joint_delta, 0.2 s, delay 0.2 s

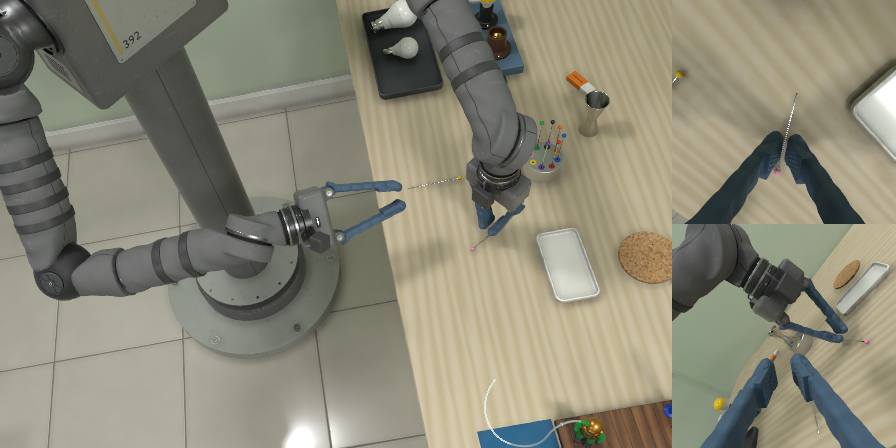R joints 28 27 -46 103 -113 28 5, 572 60 146, 47 87 -14, 57 -42 -71, 16. L joints 89 12 -120 43 136 -82 -44, 696 172 37, 0 0 -100, 100 -8 0, 4. Camera 1006 -392 1129, -41 31 -86, 74 66 -12

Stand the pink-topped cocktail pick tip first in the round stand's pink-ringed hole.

L468452514460483505486503
